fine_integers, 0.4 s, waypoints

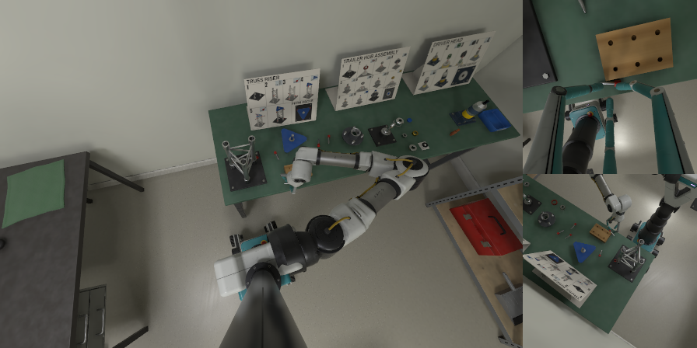R 327 -280 847, 16 -5 -99, -72 -69 -9, 28, tips 0 -21 200, 18 10 199, -18 10 199. Base. Camera 53 -27 1867, 34 -11 -93, -31 -95 0
32747,-27976,84665,-28573,12266,-2656,2822,0,-2072,19974,1768,1024,19931,-1765,1019,19934,0,0,0

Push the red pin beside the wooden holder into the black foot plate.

32994,-28046,82527,-28589,12174,-2665,2754,0,-2108,19971,1724,1059,19939,-1795,1034,19943,2,22,1
